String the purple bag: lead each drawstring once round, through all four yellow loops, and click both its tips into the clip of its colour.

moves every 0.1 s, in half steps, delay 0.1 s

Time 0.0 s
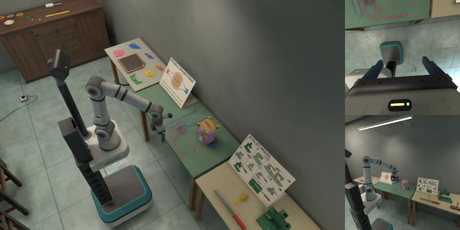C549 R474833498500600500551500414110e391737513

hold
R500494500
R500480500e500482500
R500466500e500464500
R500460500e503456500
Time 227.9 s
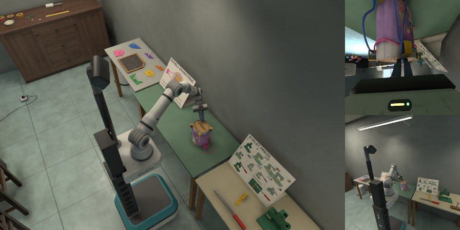C549 R555880565518557420598500521007e501784559

R490454510535554503500
R490450517547568499500
R488466524548572495500
R488480531545572488500
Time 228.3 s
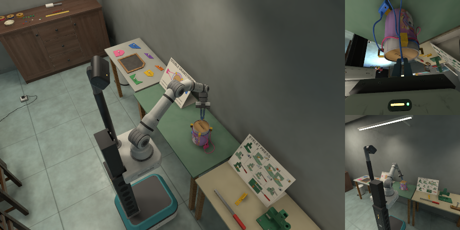C549 R553873568492575434599498486007e503779553

R490488532543574484500
R489496534542574478500
R487498535538574473500
R489500536535572468500
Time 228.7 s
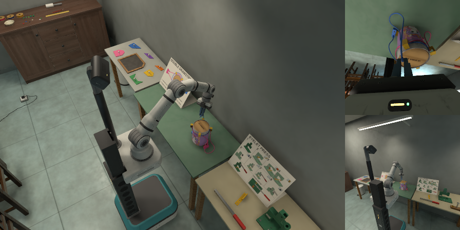C549 R551871575477592469578498438007e505770543

R489500536530572465500
R490502535525572461500
R490502535519570459500
R490504532514566459500
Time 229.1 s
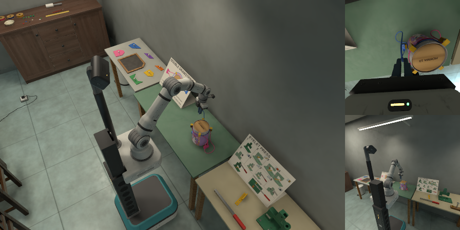C549 R549872582493600496537499407007e498758536

R491506530510564458500
R492510526504562459500
R491516523498560462500
R493530517494558464500
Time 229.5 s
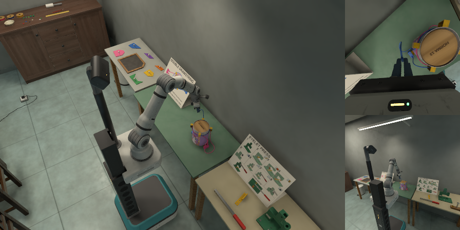C549 R547874587521598498493499400007e489753537

R496542512491558461500
R498564503486556461500
R501590496483556458500
R500604486479552461500
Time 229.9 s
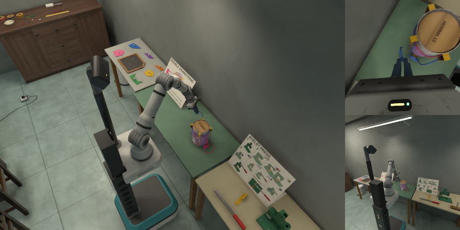C549 R546884589542588477454499411007e486760549

R501604481477548467500
R494592474481538475500
R488582462487526484500
R484568457491512491500
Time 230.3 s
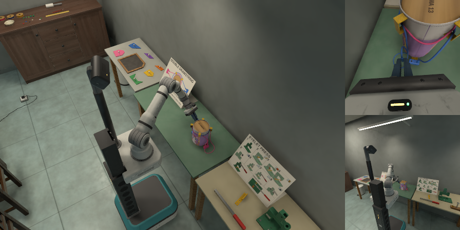C549 R546905585549573452429500429007e490783566

R482556456
R487538466
R493516483
hold
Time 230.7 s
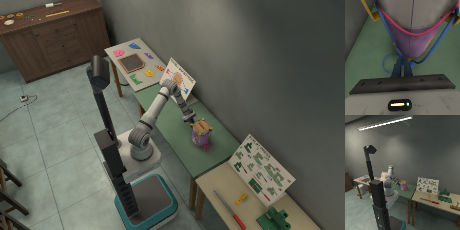C549 R543915577549570448427500431007e491791570

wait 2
R500500500
hold
R500502500
R498506499
R498510499
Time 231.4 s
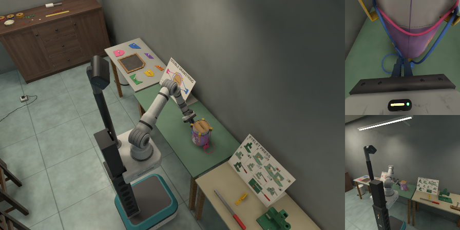C549 R543915577549570448427500431007e492791569

R500512497
R500512500
R500512500
R500512500
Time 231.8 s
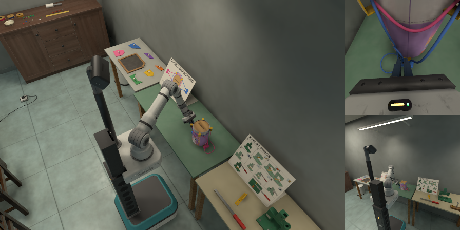C549 R543917576549570448427500431007e492793570

R498512499
R498512499
R498514499
R500516500
